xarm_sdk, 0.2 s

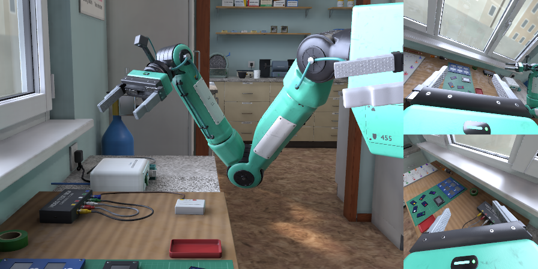R 430 -550 237, 85 9 -52, 13 -99 5, 103. L 510 30 327, 53 -83 -15, -80 -55 22, 110. Camera 1045 306 361, -70 -69 -17, -70 71 1
right.set_servo_cartesian([430.4, -550.2, 236.7, 174.0, -58.6, 12.8])
right.set_gripper_position(796)
left.set_servo_cartesian([510.1, 30.3, 327.4, 124.7, -74.3, -1.3])
left.set_gripper_position(850)

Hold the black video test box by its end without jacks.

right.set_servo_cartesian([440.0, -554.4, 213.8, 168.0, -50.8, 21.2])
right.set_gripper_position(757)
left.set_servo_cartesian([510.2, 30.2, 327.3, 124.6, -74.4, -1.2])
